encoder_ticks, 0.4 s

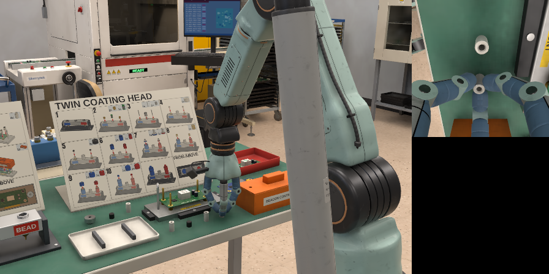R joints 14 12 126 5 33 26, 344 -93 883, 0 0 -100, 72 -70 0, 8, tips 0 -14 146, 9 6 146, -10 5 146. Torso joints 227. Base. Camera -362 715 1394, 66 -70 -29, -73 -69 0
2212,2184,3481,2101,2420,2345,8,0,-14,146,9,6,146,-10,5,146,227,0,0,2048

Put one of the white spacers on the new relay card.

2213,2139,3437,2085,2512,2362,0,0,-5,143,0,0,140,1,0,140,227,0,0,2048
